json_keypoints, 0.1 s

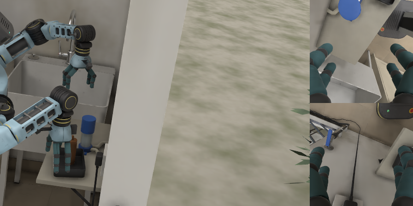R 243 -403 1046, 0 0 -100, 0 100 0, 112, tips 19 -66 131, 19 66 131, -19 66 131, -19 -66 131. L 421 27 1126, 0 0 -100, -99 -13 0, 90, tips 19 53 131, 19 -53 131, -19 -53 131, -19 54 131. Base. Camera -143 -1748 1913, 43 81 -40, 90 -39 17
{"right": {"points": [242.8, -402.9, 1165.8, 242.7, -468.6, 1045.8, 242.7, -336.9, 1045.9], "thumb": [18.6, -65.9, 131.1], "index": [18.6, 65.7, 131.2], "middle": [-18.6, 65.7, 131.2], "ring": [-18.6, -65.7, 131.2]}, "left": {"points": [420.9, 26.8, 1246.2, 366.3, 20.4, 1126.2, 475.4, 34.2, 1126.2], "thumb": [18.7, 53.4, 131.5], "index": [18.6, -52.9, 131.2], "middle": [-18.6, -53.2, 130.9], "ring": [-18.6, 53.5, 131.1]}, "base": [0.0, 0.0, 0.000]}

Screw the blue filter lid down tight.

{"done": true}
